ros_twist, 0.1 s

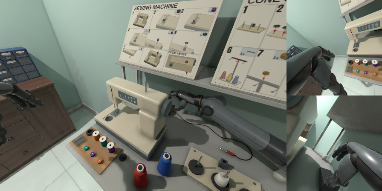R 646 -210 124, 39 41 -83, 70 45 55, 62, tips 16 7 123, 27 86 125, 6 86 125, -13 40 67. L 360 300 319, 5 -4 -100, -100 -7 -5, 96, tips 17 13 122, 29 -106 123, 6 -107 125, -18 -107 121. Base. Head -3 34. Camera 140 -5 528, 83 -4 -56, -5 -100 0

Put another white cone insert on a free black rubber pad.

right_twist: {linear: {x: -0.007, y: -0.010, z: 0.000}, angular: {x: 0.00, y: 0.00, z: 0.00}}
right_gripper: {position: 0.062}
right_thumb: {thumb_x: 0.000, thumb_y: 0.000, thumb_z: 0.000}
right_index: {index_x: 0.000, index_y: 0.000, index_z: 0.000}
right_middle: {middle_x: 0.000, middle_y: 0.000, middle_z: 0.000}
right_ring: {ring_x: 0.000, ring_y: 0.000, ring_z: 0.000}
left_twist: {linear: {x: 0.000, y: 0.000, z: 0.000}, angular: {x: 0.00, y: 0.00, z: 0.00}}
left_gripper: {position: 0.096}
left_thumb: {thumb_x: 0.000, thumb_y: 0.000, thumb_z: 0.000}
left_index: {index_x: 0.000, index_y: 0.000, index_z: 0.000}
left_middle: {middle_x: 0.000, middle_y: 0.000, middle_z: 0.000}
left_ring: {ring_x: 0.000, ring_y: 0.000, ring_z: 0.000}
cmd_vel: {linear: {x: 0.197, y: 0.003}, angular: {z: 0.40}}
head: {pan: 0.00, tilt: 0.00}
